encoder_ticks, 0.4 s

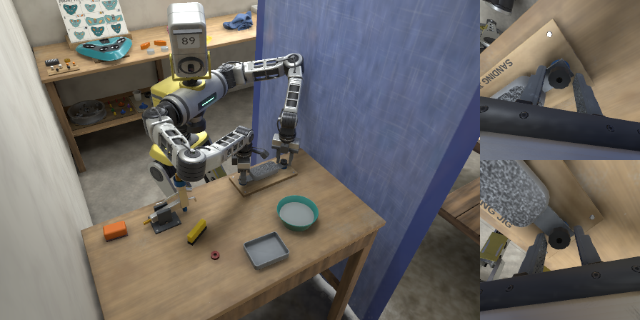R joints 94 29 -102 122 -93 79 58, 326 -65 869, 0 0 -100, 57 -82 0, 41. L joints 106 31 -118 106 -81 68 -5, 418 118 869, 0 0 -100, 96 27 0, 41. Torso joints 366. Base. Camera 870 -921 1801, -42 64 -64, 83 55 1
3113,2376,882,3433,990,2950,2708,41,3257,2401,702,3250,1127,2820,1990,41,366,0,0,2048

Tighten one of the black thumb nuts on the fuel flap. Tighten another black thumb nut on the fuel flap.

3123,2374,873,3433,994,2941,2134,41,3275,2392,678,3253,1137,2800,2565,41,367,0,0,2048
